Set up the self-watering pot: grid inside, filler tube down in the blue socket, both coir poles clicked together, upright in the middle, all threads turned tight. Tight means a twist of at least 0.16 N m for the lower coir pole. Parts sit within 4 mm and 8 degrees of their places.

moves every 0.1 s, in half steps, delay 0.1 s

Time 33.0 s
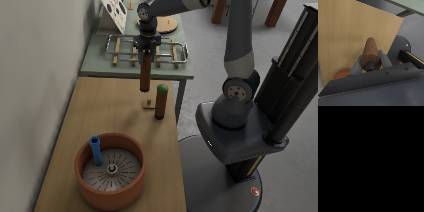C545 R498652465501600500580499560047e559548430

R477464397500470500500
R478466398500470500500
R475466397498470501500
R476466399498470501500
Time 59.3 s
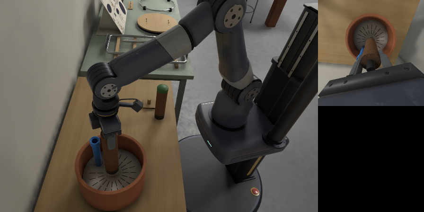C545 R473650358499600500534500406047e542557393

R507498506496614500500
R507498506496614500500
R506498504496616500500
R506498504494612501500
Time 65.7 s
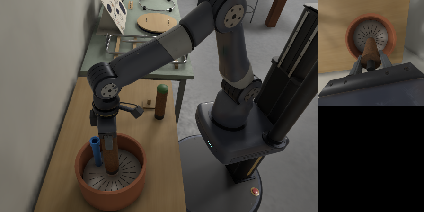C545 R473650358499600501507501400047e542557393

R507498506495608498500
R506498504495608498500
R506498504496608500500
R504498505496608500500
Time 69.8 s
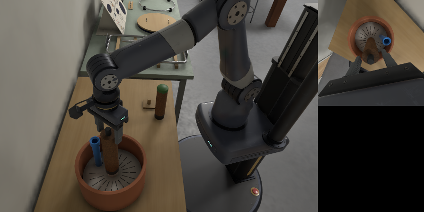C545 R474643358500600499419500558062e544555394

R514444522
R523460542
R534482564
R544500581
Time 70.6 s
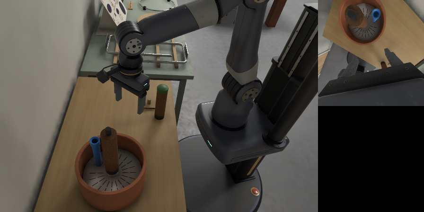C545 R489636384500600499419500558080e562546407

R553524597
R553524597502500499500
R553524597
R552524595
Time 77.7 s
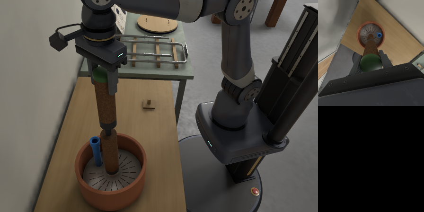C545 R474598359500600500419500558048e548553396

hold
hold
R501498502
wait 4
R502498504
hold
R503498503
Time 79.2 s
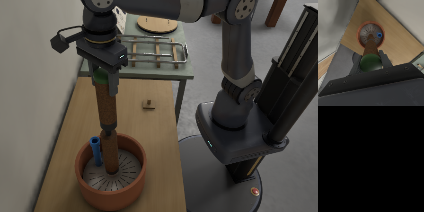C545 R474599359500600500419500558048e548553396

R499508498
R499508498
R501508497502500499500
R502510499
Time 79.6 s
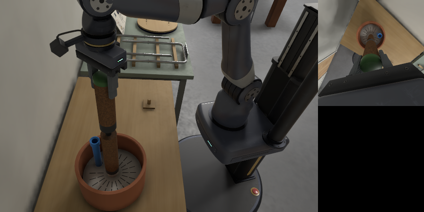C545 R473600358500600500419500558048e548553396

R501510502
R501510502
R501508502
R503510503
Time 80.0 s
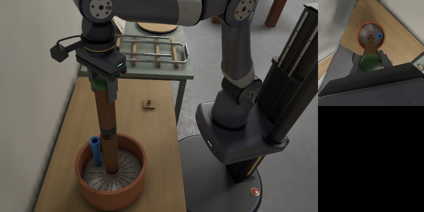C545 R473603358500600501419500558048e548553395

R503510503
R501508502
R501508502500500500500
R501510502
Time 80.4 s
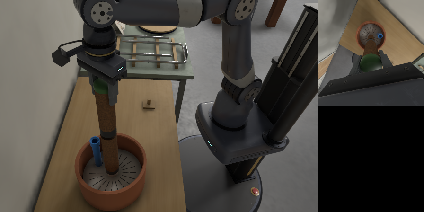C545 R473605358500600501419500558048e548553396

R501508502
R501506502
R503506501
R503506501
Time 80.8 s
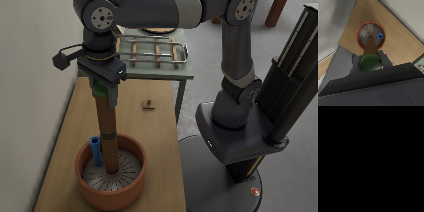C545 R473608358500600501419500558048e548553396

R501508502
R501512502
R501514502
R501518502
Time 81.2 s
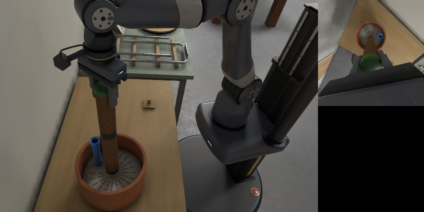C545 R474608358500600500419499558048e548553396

R501520502
R501498502500500500500
hold
hold
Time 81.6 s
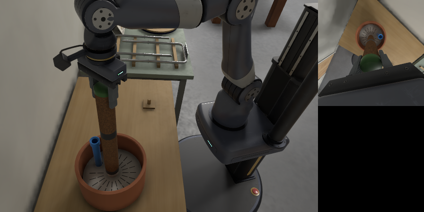C545 R473608358500600500419499558048e548553396

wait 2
R501496502
R501494502
hold
R503492503
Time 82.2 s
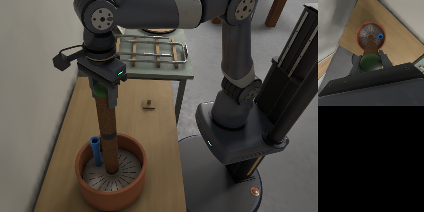C545 R473608358500600500419500558048e548553396

hold
hold
R503498503
hold
hold
hold
R501498502
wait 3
R503498501500500500516
hold
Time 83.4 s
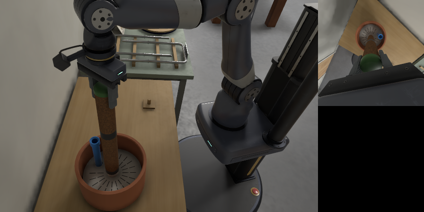C545 R473608358500600500419500558048e548553396

hold
hold
R502496504500500500520
R502482504
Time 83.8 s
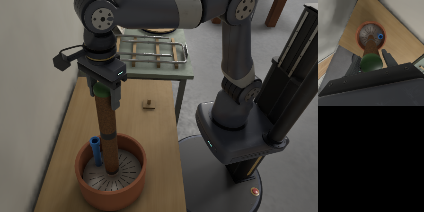C545 R473608357500600500419500558064e548553396

R501462502
R501440502
R504430505
R518438512
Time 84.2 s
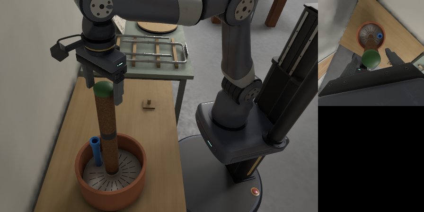C545 R473600358500600500419499558084e548553395

R534454522
R557474536
R576488550
R587494556
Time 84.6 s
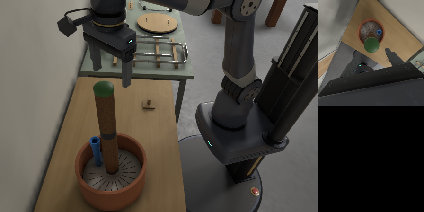C545 R480590362500600500419500558084e554550399

R585498555
R575498548
R564498542500500500500
R548498529
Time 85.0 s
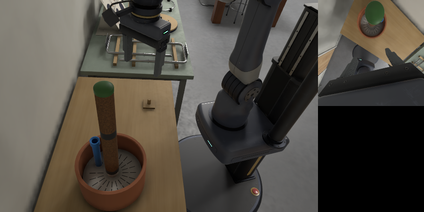C545 R498590373499600500419499558084e573543409

R530500520
R516500511
hold
hold
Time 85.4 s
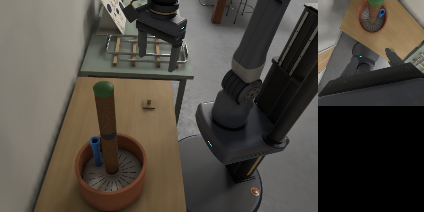C545 R505590378499600500419499558084e581542413

hold
hold
hold
R498500501
hold
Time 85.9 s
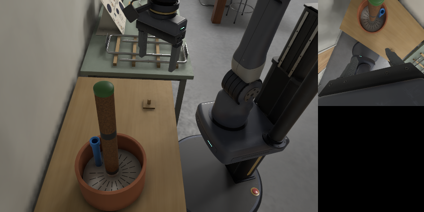C545 R505590378499600500419499558084e581542413

hold
hold
hold
hold
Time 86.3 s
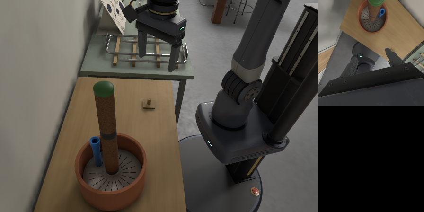C545 R505590378499600500419499558084e581542413

hold
hold
hold
hold
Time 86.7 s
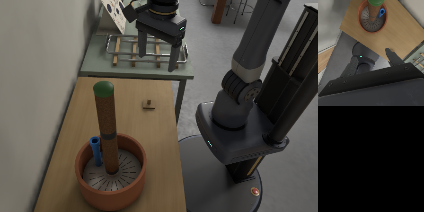C545 R505590378499600500419499558084e581542413

done
